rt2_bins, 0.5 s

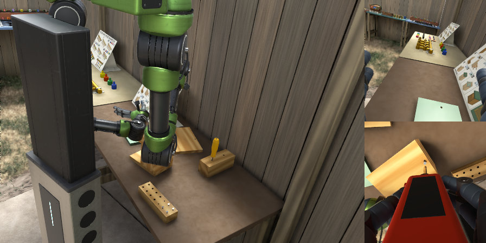R 395 -9 1191, 0 -1 -100, -53 -85 1, 35, tips 0 -26 145, 12 26 146, -12 26 146. L 412 260 1099, 30 95 -2, 95 -29 12, 126, tips 0 75 146, 12 -74 147, -12 -74 146. Base. Camera -516 -739 1781, 71 51 -48, 62 -77 11

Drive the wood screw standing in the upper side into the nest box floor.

0 127 128 115 127 126 128 214 128 128 128 128 128 128 128 128 128 128 128 128 128 128 128 1 128 128 128 128 128 128 128 128 128 128 128 128
